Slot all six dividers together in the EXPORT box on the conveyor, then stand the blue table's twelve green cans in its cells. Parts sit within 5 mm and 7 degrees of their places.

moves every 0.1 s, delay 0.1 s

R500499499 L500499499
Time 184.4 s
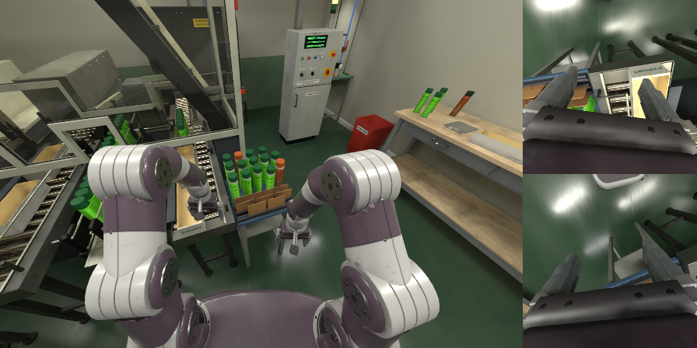C544 R530667326500600501400500501094e538548295 L448654344500600499400500501094e452546297 E500544

B501500503
B503501509
B506502519
B510502529
B513503538
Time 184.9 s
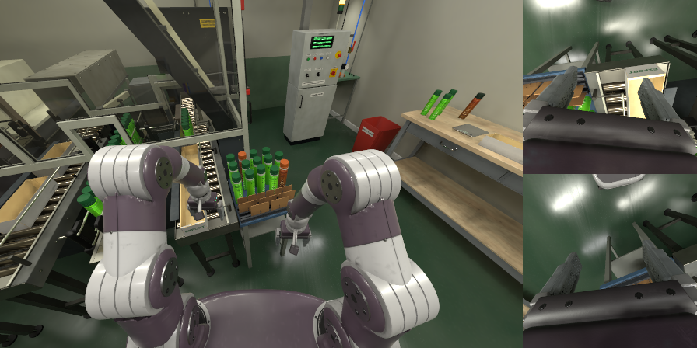C543 R530667326500600501400500502094e538548295 L448654345500600499400500501094e452546298 E500544

R500500500 B516504546
B518505555
B521505563
B523506569
B524507574
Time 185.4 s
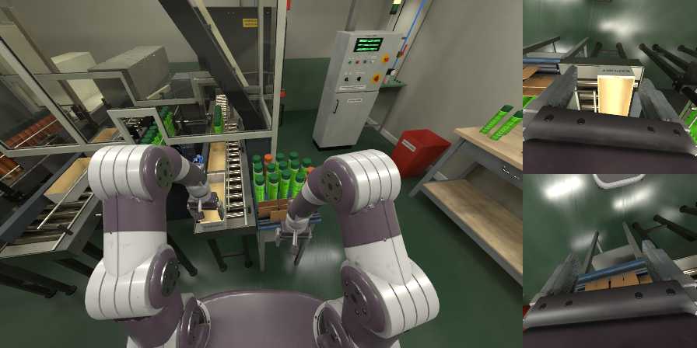C543 R530667326500600501400500502094e539548293 L448654345500600499400500501094e453546298 E500544

B525508578
B527508581
B528508583
B528508584
B528508584
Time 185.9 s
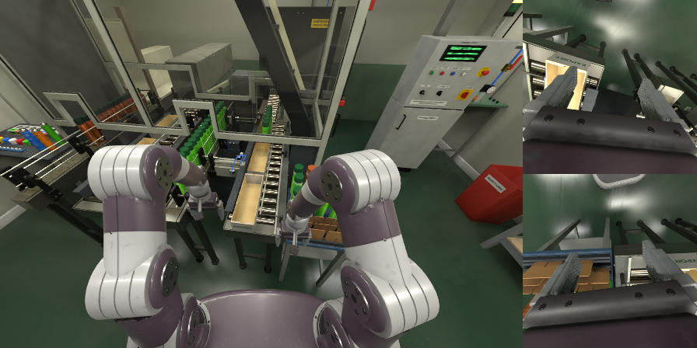C544 R530667326500600500400500502094e540548292 L448654345500600499400500501094e453546297 E500544

B527508583
B526508580
B525507576
B524506571
B521506565
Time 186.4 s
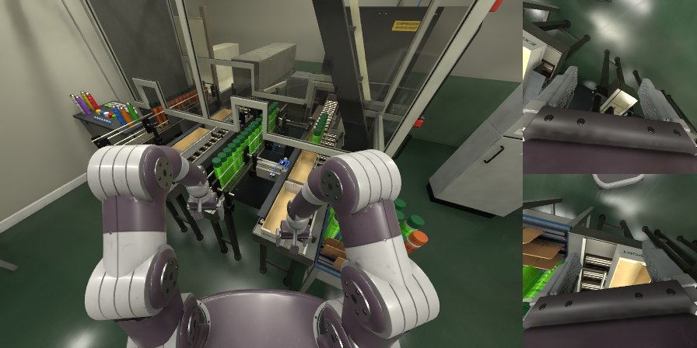C544 R530667326500600500400500502094e540548293 L448654344500600499400500501094e453546297 E500544

B519506558
B517504551
B514503542
B511503533
B508502523
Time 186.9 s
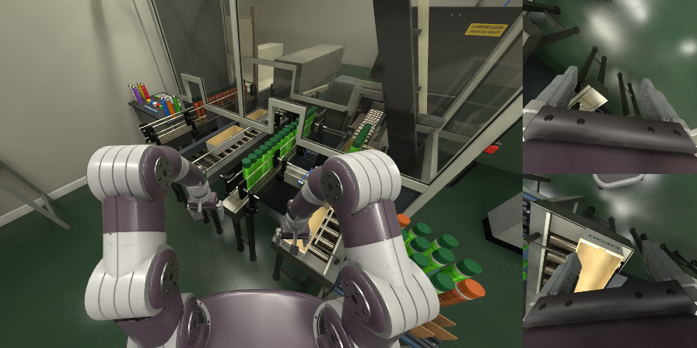C544 R530667325500600500400500502094e539548293 L448654344500600499400500501094e453546297 E500544

B505501514
hold
hold
hold
hold
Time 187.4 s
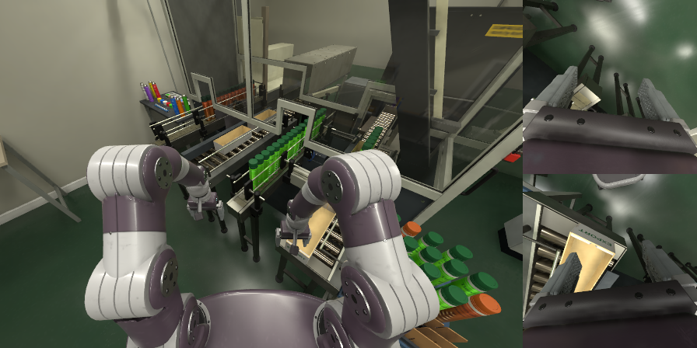C544 R530667326500600500400500501094e538548295 L448654344500600499400500501094e451546297 E500544

hold
hold
R500496499e500497500 L500496499e500497500
R500490499e500490500 L500489498e500490500
R500485498e500486501 L500485498e500486501
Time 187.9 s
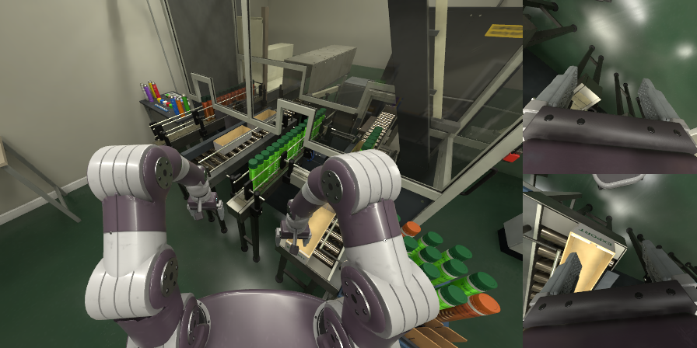C544 R530667326500600500400500502094e538548295 L448654344500600499400500501094e452546297 E500544

R501487498e500487501 L501487499e500488501
Le500494501
R500498500
L500499499
hold
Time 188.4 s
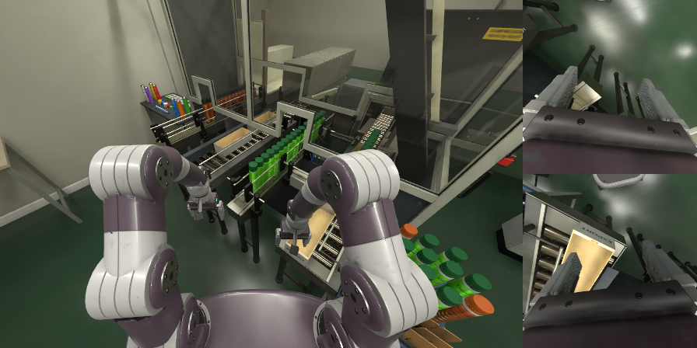C544 R530667326500600500400500502094e538548295 L448654345500600499400500501094e451546298 E500544

hold
E497501
E480504
E450509
E415515
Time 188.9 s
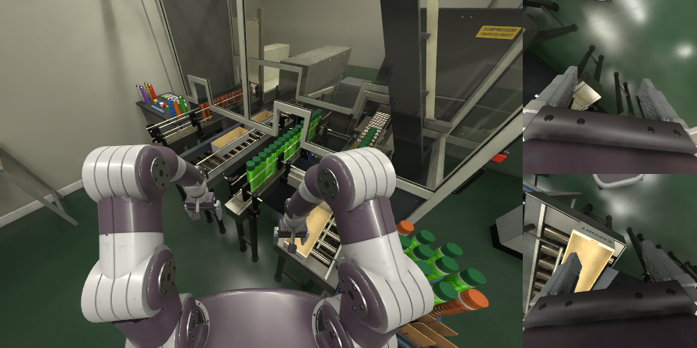C544 R527667327500600500400500498094e535547297 L444654343500600499400500498094e449546296 E498544

E387520
E373522
E377522
E398518
E433512
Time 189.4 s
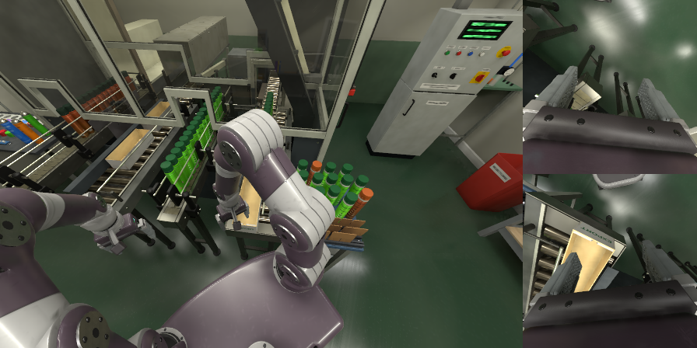C550 R468665326500600500418500443094e492545306 L390651294500600499418500443094e420544257 E465550

hold
hold
hold
hold
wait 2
R507499502500499500460
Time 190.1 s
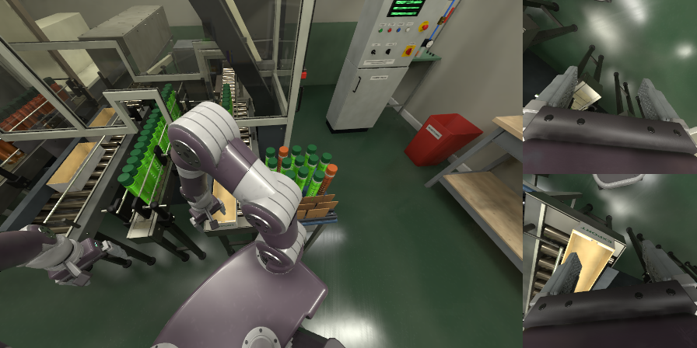C552 R452664320500600500429500430094e479545304 L381651274500600499429500430094e417543244 E455552

R515498505500497500460
R527497510499494501460
R538496514499491501474
R546495518499489501500
R551495520499488500500
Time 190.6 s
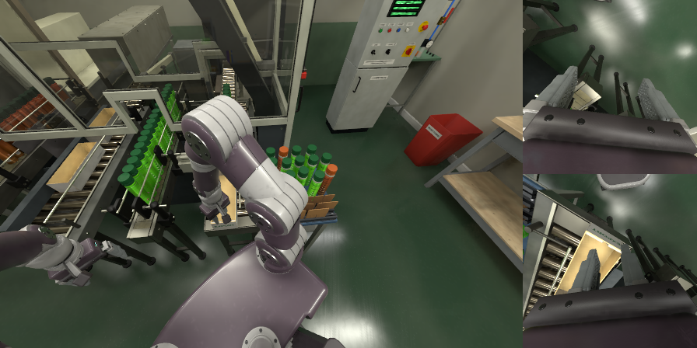C552 R462663324499600499435498424027e486543306 L381651274501600499429500430094e417543244 E455552

R552496520499488500500
R552497520500488500500
R553499520500488500500
R553500520500488499500
R552503520500487499500
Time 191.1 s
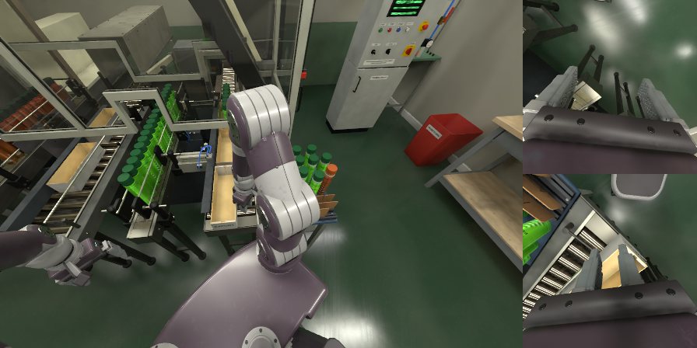C552 R488662334496600497452495412027e501541311 L381651274501600499429500430094e416543244 E455552

R552507520500487499500
R552510520501488499500
R552512521502488499500
R551514520502488499500
R550517520502489500500
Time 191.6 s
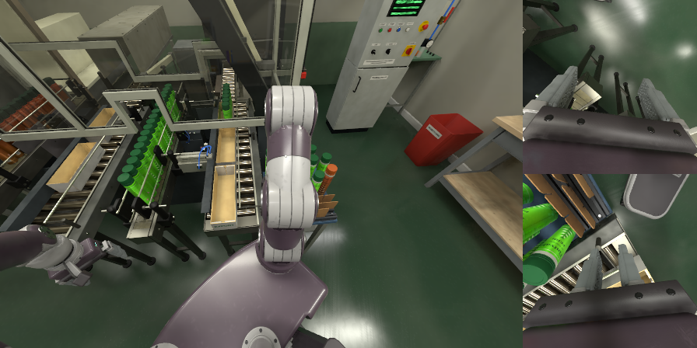C552 R515666345496600496473495404027e515544320 L381651274500600499429500430094e416543243 E455552

R549519520502489500500
R549521520502489499500
R549522519502489499500
R548521519503489500500
R545520518503489500500
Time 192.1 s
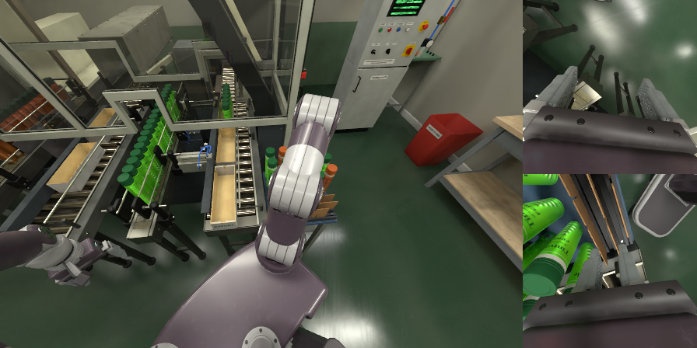C552 R540676356495600497493497400027e532555331 L380651274500600499429500430094e416543243 E455552

R540518516502490500500
R529513511501493499500
R518508507501496499500
R508503503
R503500500501499499500
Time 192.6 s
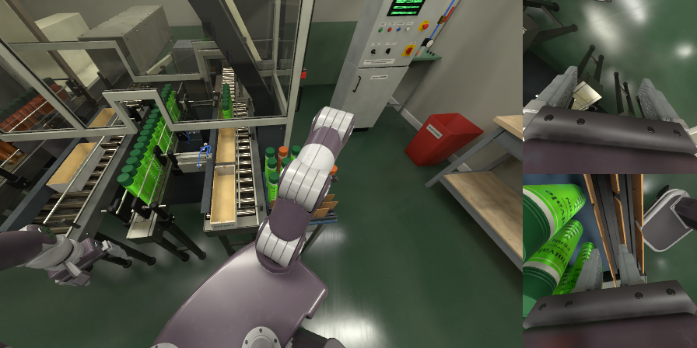C552 R558684363494600499508499400027e544565335 L380651274500600499429500430094e416543243 E455552

hold
hold
hold
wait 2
R499498498
hold
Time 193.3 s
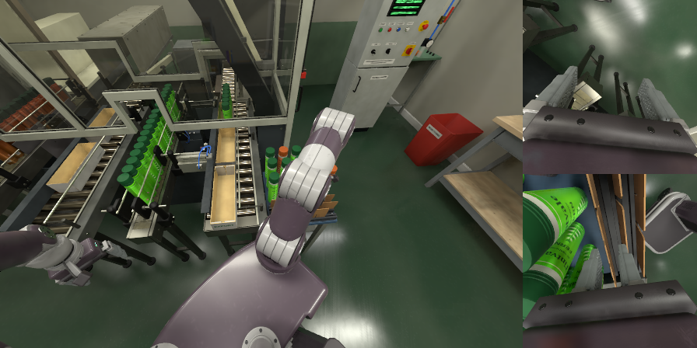C552 R559685363495600499509500400027e544566336 L380651274500600499429500430094e416543243 E455552

hold
hold
R499504501
R499510503
R499519506
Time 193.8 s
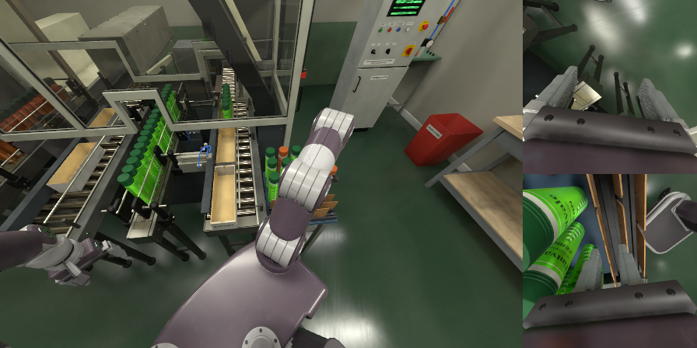C552 R558686364495600499509500400027e544566336 L380651274500600499429500430094e416543243 E455552

R498527507
R498531505
R498529502
R499522500
R499514499501499500500
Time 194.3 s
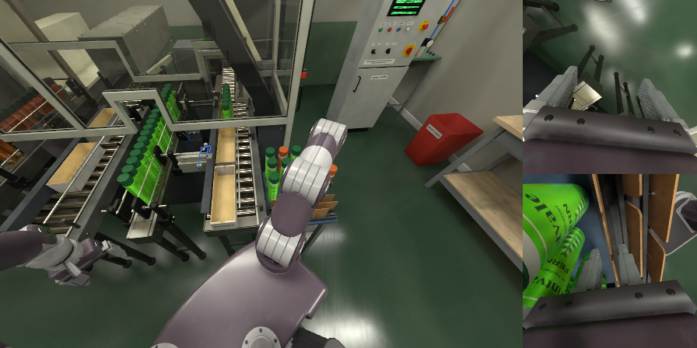C552 R558700367495600499509499400027e546578342 L380651274500600499429500430094e416543243 E455552

R499506499
hold
hold
R500499499500501500472
hold
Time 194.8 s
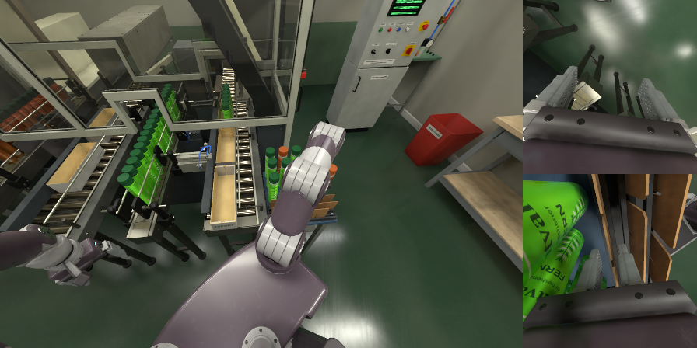C552 R557703367495600499510500400025e547581343 L380651274500600499429500430094e416543243 E455552

hold
hold
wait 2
R500493498
R500485498
R500471499500500500500
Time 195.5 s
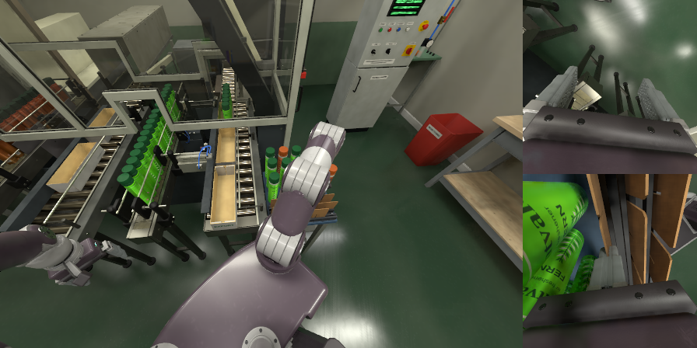C552 R557702367495600499509500400002e547581343 L380651274500600499429500430094e416543243 E455552

R500460499
R500451499
R499447499
R494446498
R486449497
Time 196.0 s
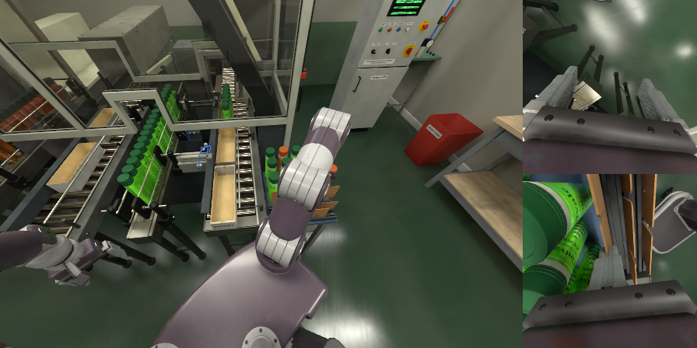C552 R557681367495600500509501400002e542564336 L380651274500600499429500430094e416543243 E455552

R473459495499502501500
R461471493500504501500
R452484491500505501500
R447493491499505501500
R446497493499505501500
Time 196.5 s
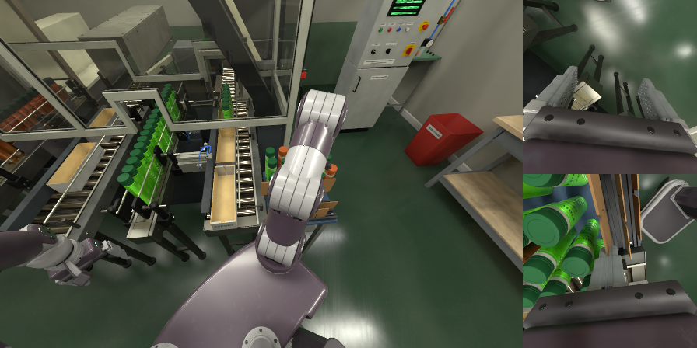C552 R542663364495600500504501400002e530550326 L380651274500600499429500430094e416543244 E455552

R446499495500505501500
R446499498500504501500
R445499501500504501500
R445499504500504501500
R446499506500505501500
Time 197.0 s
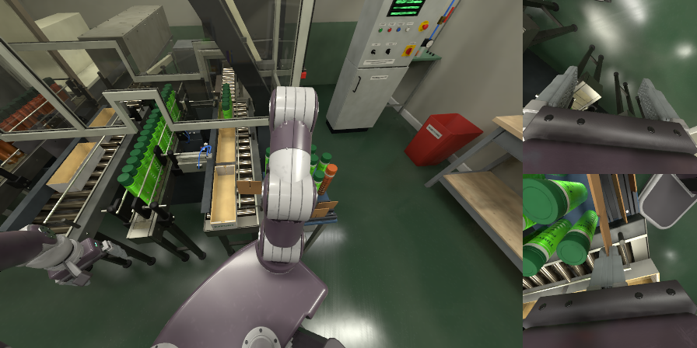C552 R514663363496600500495500400002e515547325 L380651274500600499429500430094e416543243 E455552

R446499506500505501500
R446499506500504502500
R445499507500504502500
R445499507500505501500
R445499507501505501500
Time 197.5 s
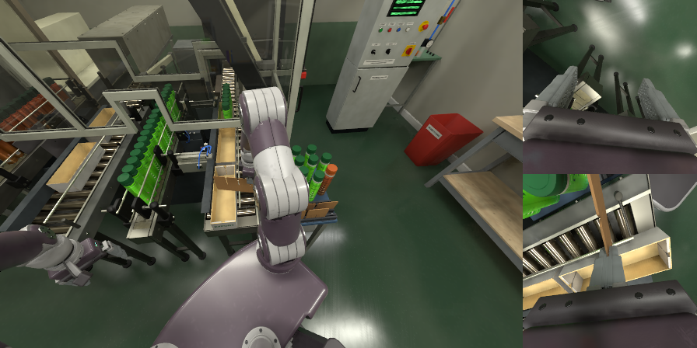C552 R486663367495600500487500401002e500549327 L381651274500600499429500430094e416543243 E455552

R446499507501504501500
R450499506500504501500
R455499506500504501500
R467500504
R479500502
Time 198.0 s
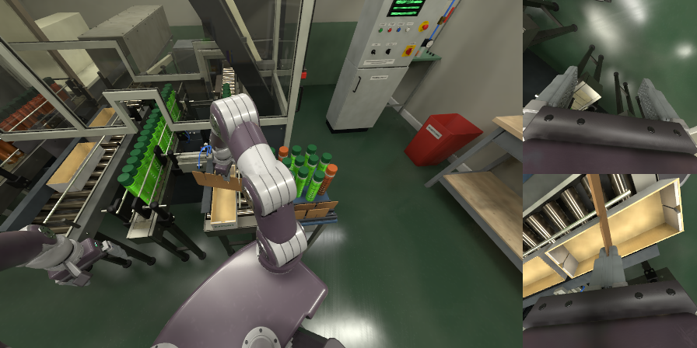C552 R459663371496600501479500402002e486554329 L381651274500600499429500430094e417543243 E455552

R490499500500501501500
R497499500500501501500
hold
hold
hold
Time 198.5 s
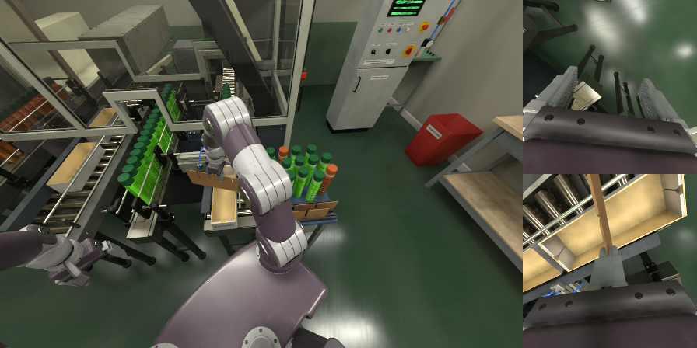C552 R453663372494600501478500403002e483556330 L381651274500600499429500430094e417543243 E455552

hold
R500499499500505500500
R500500499500511500500
R500501500500515500500
R500501500500517500500
R500500501501518500500
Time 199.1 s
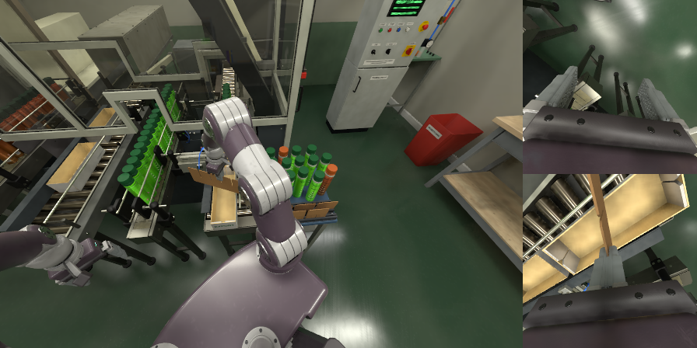C552 R453663372495600502465500406002e483556330 L381651274500600499429500430094e417543243 E455552

R500500500501519500500
R500501500500519500500
R500501500500519500500
R500501501500518500500
R500501500500518500500
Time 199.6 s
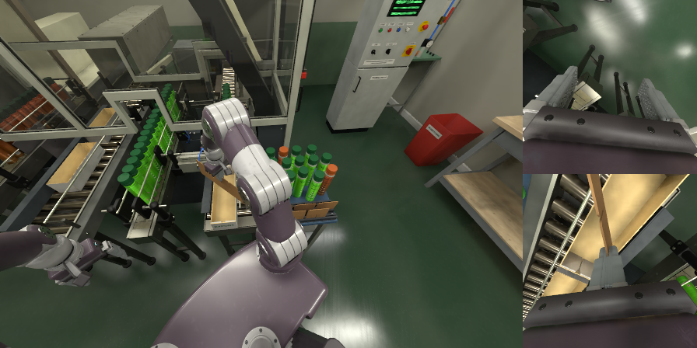C552 R453664373496600504435500424002e482557330 L381651274500600499429500430094e417543243 E455552

R500501500500519500500
R500501500500519500500
R501501500500518500500
R501501500500518500500
R500501501500519500500
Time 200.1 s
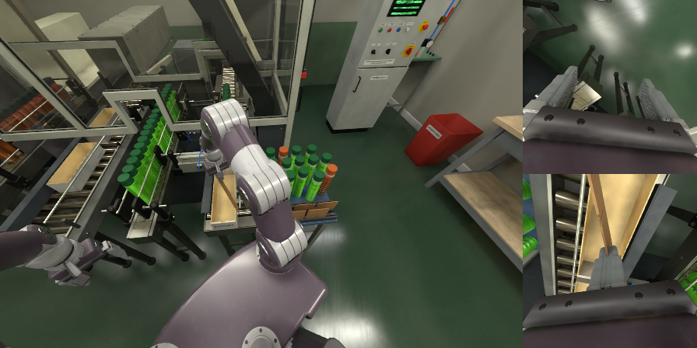C552 R453665373497600505414500450002e482557330 L381651274500600499429500430094e417543243 E455552

R500501501500519500500
R500500500500519500500
R500501499500518500500
R500505500501514500500
R501509500501509500500
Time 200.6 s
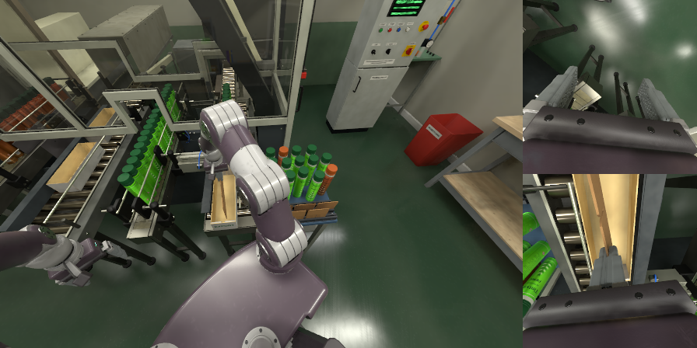C552 R452666374499600506402500482002e481558331 L381651274500600499429500430094e417543243 E455552

R501511499500505500500
R500512499
R500512499
R501513499
R501517499
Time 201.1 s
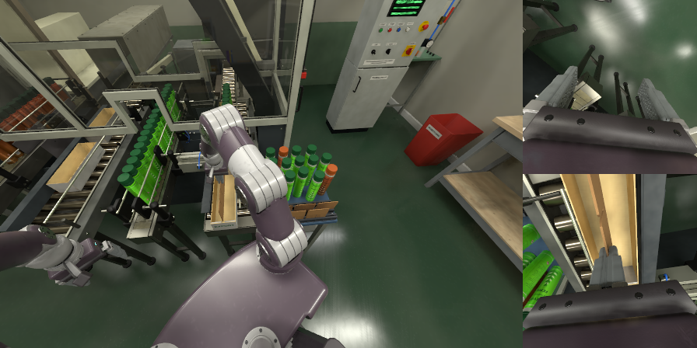C552 R452672374500600506400500491002e479562333 L381651274500600499429500430094e417543243 E455552

R501521499
R501524499
R501525500
R500522500
R501519499
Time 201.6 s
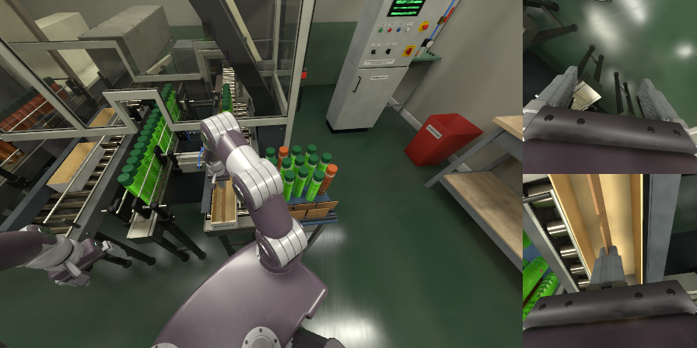C552 R452684374500600506400500491002e476570337 L381651274500600499429500430094e417543243 E455552

R501514499
R501509499
R500504499
hold
hold
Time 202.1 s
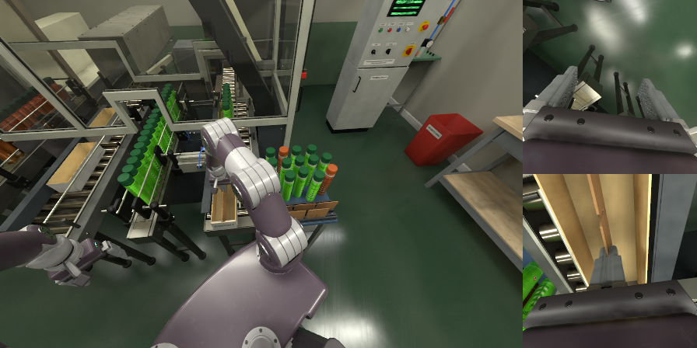C552 R452691374499600506400500491002e475575339 L381651274500600499429500430094e417543243 E455552

R500499500500500500500
hold
hold
R501499499
R501499499500500500526
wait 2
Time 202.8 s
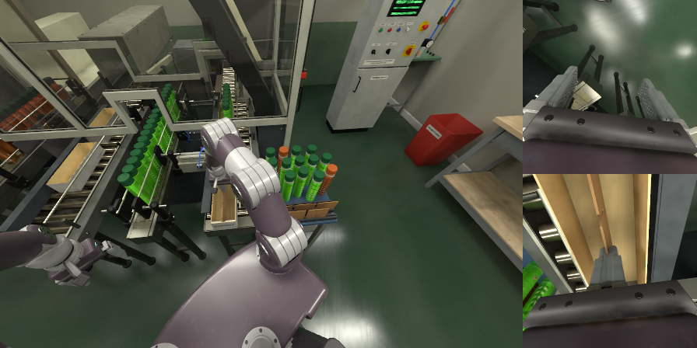C552 R452690374499600506400500491002e475575339 L381651274500600499429500430094e417543243 E455552

hold
hold
R501495498
R501489498
R501478498
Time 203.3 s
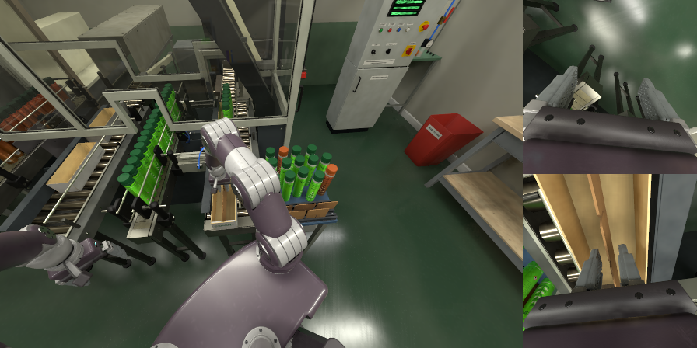C552 R452690374500600506400500491028e475575338 L381651274500600499429500430094e417543243 E455552

R503468497
R510469495499504501500
R518477492497509502500
R526488489496514502500
R532495487496517503500
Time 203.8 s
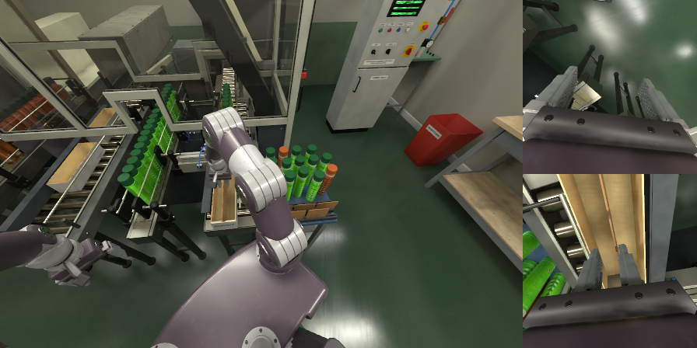C552 R456677372498600505400498497028e480564334 L381651274500600499429500430094e417543243 E455552

R535499486496518503500
R536500486496517503500
R536500486496517503500
R536500485495518503500
R535500485495518503500
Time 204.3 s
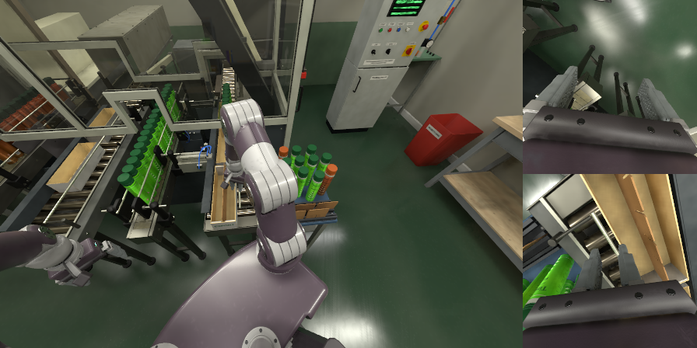C552 R473676366493600500404493527028e491559334 L381651274500600499429500430094e417543243 E455552

R535500485496518502500
R535500486496518502500
R535500486496517503500
R534500486496517503500
R535500485496517502500
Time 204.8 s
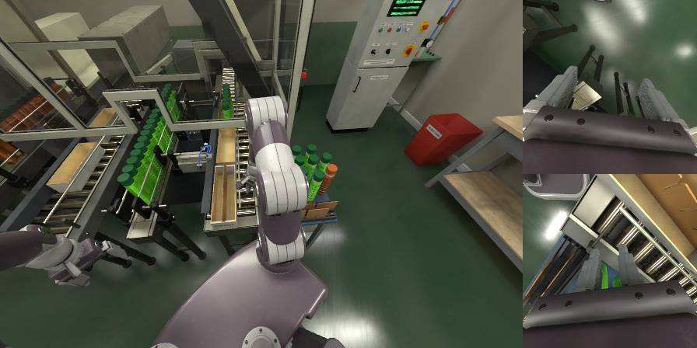C552 R492677358485599495419491557028e505556333 L381651274500600499429500430094e416543243 E455552

R535501487496518502500
R535502489496518503500
R535504491495517503500
R535505495495517503500
R535507498496518502500
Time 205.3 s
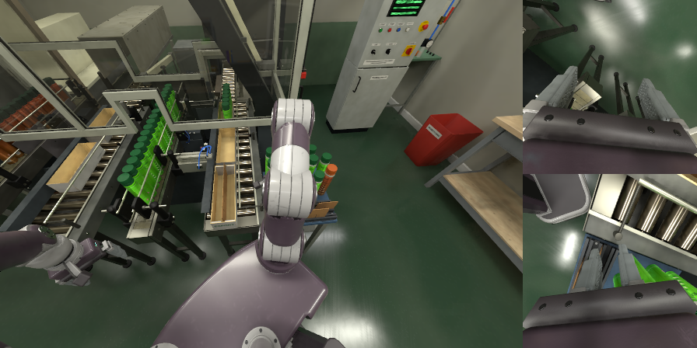C552 R510678353477597494441491581028e520557332 L380651274500600499429500430094e416543244 E455552

R535509501496518502500
R535511502496517502500
R535511502496517503500
R534512502496517502500
R533512502496517502500
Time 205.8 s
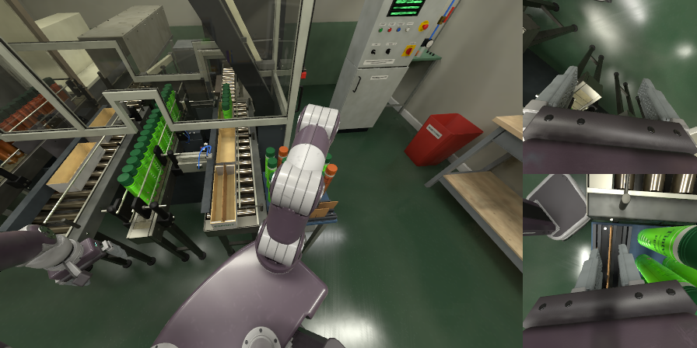C552 R528683353470595495470496595028e536563334 L380651274500600499429500430094e416543243 E455552

R526510501497513502500
R518506500498508501500
R509503500499504500500
R503500500500502499500
hold
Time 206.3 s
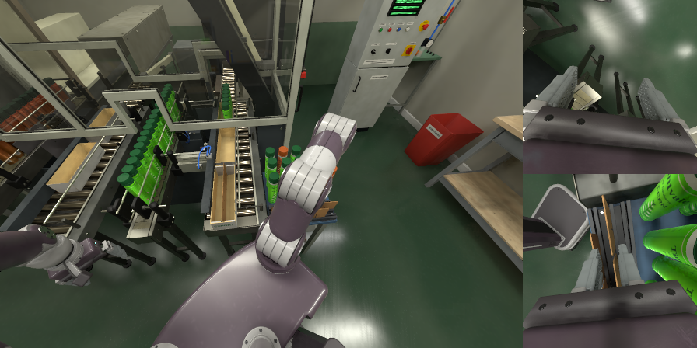C552 R539687353465594496490500600028e546569334 L380651274500600499429500430094e416543243 E455552

hold
R498503499
R497508499
R494515499
R492520499
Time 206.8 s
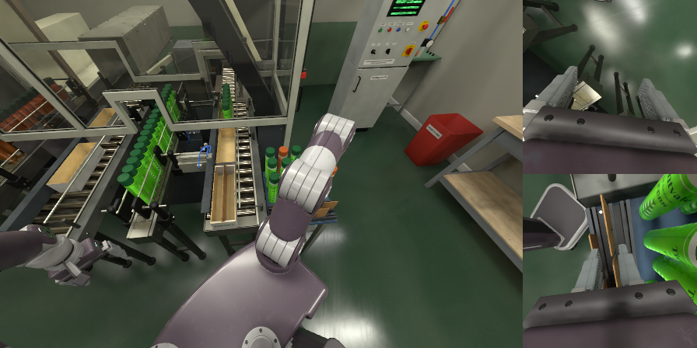C552 R539689354466594497491500600028e546570335 L380651274500600499429500430094e416543243 E455552

R491523499
R492522499
R493517499
R496510499
R498504499
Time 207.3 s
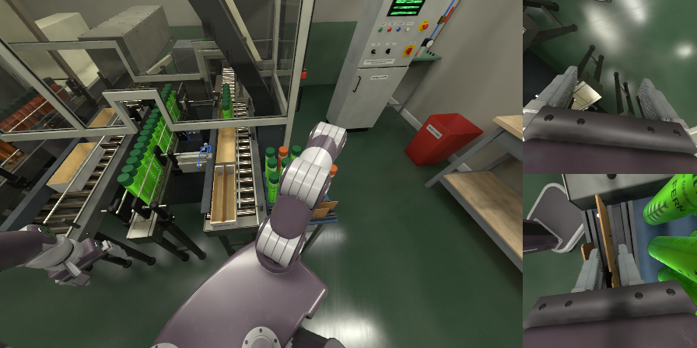C552 R535700354466594497491500600028e545579340 L380651274500600499429500430094e416543243 E455552

hold
hold
R500499499500500500472
hold
hold
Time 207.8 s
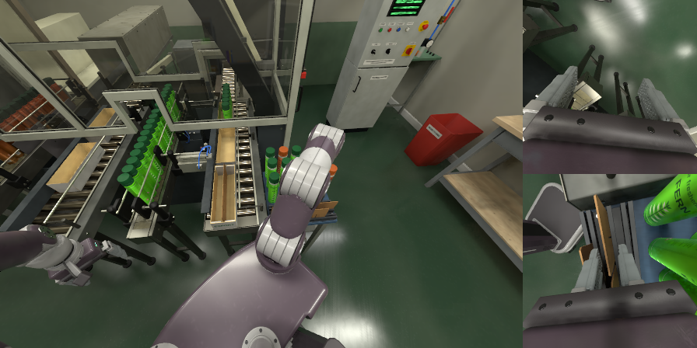C552 R535702354466594497491500600020e545580340 L380651274500600499429500430094e416543243 E455552

hold
hold
hold
R500493498
R500485499
R500471499
